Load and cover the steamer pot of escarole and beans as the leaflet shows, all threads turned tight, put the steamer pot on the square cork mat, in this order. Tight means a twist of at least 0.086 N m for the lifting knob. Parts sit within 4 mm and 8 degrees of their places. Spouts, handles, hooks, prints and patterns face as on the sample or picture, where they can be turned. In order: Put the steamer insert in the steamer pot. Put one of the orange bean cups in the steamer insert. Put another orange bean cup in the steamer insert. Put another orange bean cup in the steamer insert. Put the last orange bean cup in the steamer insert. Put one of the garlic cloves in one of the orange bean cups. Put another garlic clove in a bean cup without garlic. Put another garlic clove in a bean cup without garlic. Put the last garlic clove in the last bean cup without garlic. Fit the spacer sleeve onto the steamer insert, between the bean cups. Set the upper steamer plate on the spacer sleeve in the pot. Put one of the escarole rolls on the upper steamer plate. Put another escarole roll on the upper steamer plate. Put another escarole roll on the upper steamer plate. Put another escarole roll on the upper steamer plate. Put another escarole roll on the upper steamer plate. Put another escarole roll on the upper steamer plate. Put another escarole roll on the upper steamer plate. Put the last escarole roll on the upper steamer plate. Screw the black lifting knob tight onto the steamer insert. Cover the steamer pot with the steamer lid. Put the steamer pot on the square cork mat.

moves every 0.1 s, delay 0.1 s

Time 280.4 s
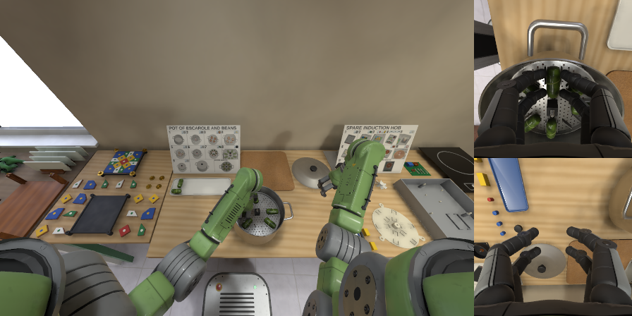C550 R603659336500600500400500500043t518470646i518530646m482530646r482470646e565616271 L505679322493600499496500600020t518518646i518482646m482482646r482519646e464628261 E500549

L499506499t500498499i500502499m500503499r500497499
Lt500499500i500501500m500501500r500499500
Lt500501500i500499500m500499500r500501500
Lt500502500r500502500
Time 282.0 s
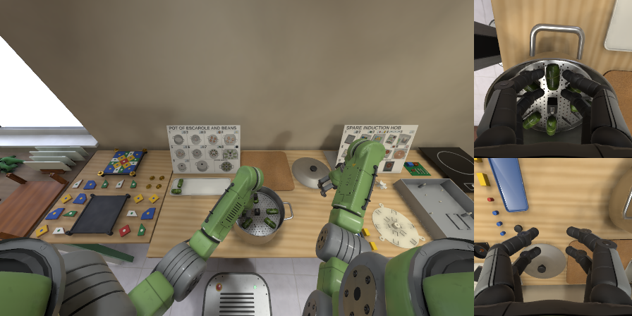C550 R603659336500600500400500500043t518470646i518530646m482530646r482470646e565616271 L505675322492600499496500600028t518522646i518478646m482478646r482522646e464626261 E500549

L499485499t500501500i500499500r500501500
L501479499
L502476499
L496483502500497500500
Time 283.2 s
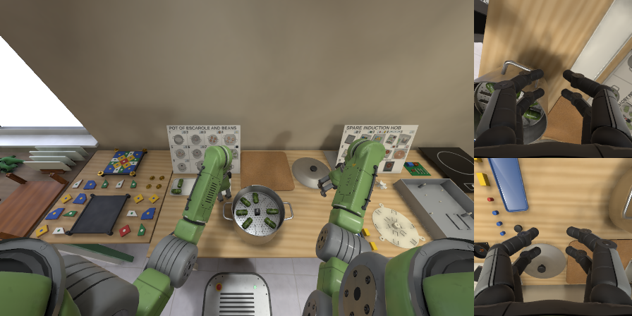C550 R603659336500600500400500500043t518470646i518530646m482530646r482470646e565616271 L476666340496600502449497586029t518523646i518477646m482478646r482523646e458624268 E500549

L454507526502479499500
L454510526503479499500
L455513526503479499500
L456515526502479499500
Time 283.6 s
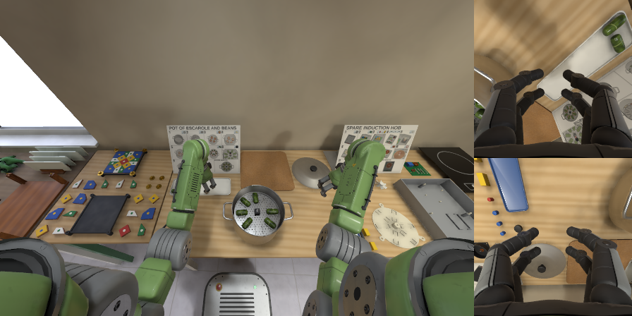C550 R603659336500600500400500500043t518470646i518530646m482530646r482470646e565616271 L454671354498600503421496562029t518523646i518477646m482477646r482523646e452627275 E500549

L456516526502479499500
L456516526502479499500
L456517525502480499500
L456517525503480498500
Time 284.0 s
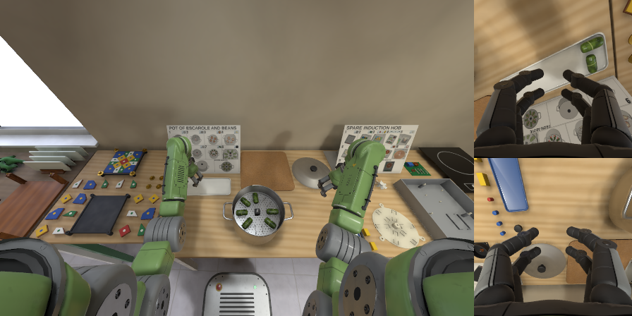C550 R603659336500600500400500500043t518470646i518530646m482530646r482470646e566616271 L437678364499600504408497538029t518523646i518477646m482477646r482523646e446628285 E500549

L457516525503479498500
L460514523502481499500
L465513520502484499500
L476509515502488499500
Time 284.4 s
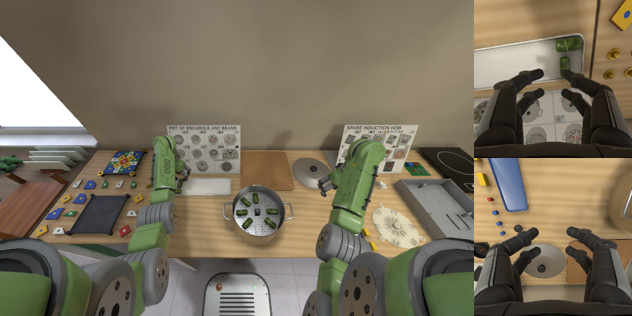C550 R603659336500600500400500500043t518470646i518530646m482530646r482470646e566616271 L419685375501600506400500508029t518523646i518477646m482477646r482523646e438625295 E500549

L486505509501492499500
L494502503
hold
hold
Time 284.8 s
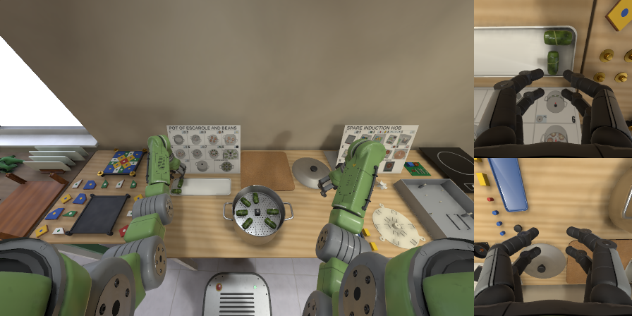C550 R603659336500600500400500500043t518470646i518530646m482530646r482470646e566616271 L416686377501600506400501503029t518523646i518477646m482477646r482523646e435623298 E500549

hold
hold
L501499500
hold
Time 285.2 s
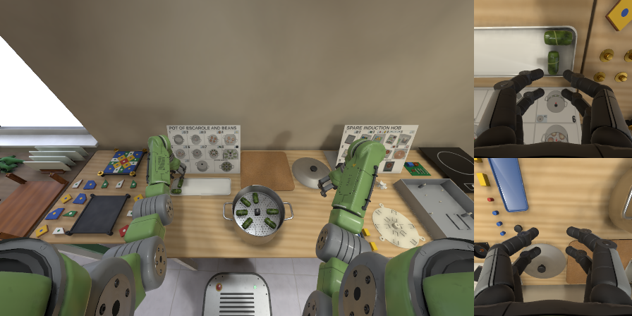C550 R603659336500600500400500500043t518470646i518530646m482530646r482470646e566616271 L416686377501600507400501503029t518523646i518477646m482477646r482523646e436623298 E500549

hold
hold
L500505497
L500513495
L500521492
